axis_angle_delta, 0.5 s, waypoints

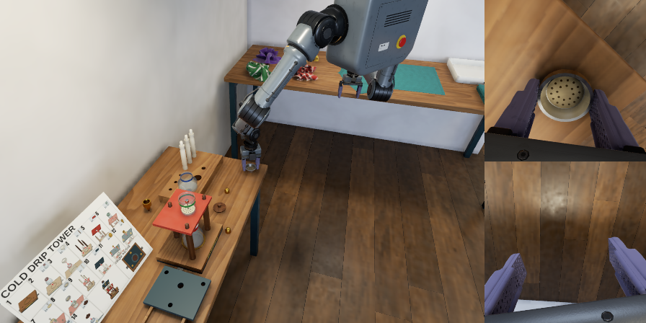R 330 -380 910, 0 0 -100, 58 82 0, 94. L 269 348 743, 0 0 -100, -36 -93 0, 58. Base. Camera -756 1049 1763, 66 -42 -62, -54 -84 -1

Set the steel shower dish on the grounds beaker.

right position: 0.0 0.0 0.0
left position: -8.1 12.3 13.1; rotation: 0.81 -0.58 0.02 0.1; gripper: 4.6
base: 0.0 0.0 0.0
